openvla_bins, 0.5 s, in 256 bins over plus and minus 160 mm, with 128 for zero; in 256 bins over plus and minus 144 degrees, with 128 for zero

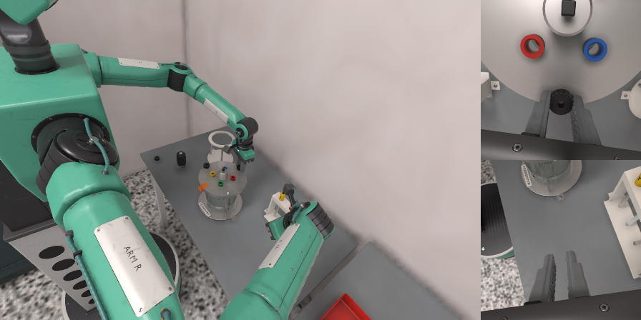R 100 208 717, -34 31 89, 87 -25 42, 13. L 0 31 1014, -12 73 67, -49 -63 60, 24. Base. Camera 895, 12 -73 -67

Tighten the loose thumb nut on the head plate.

128 128 128 128 128 128 31 129 128 128 128 128 128 91 128 128 128
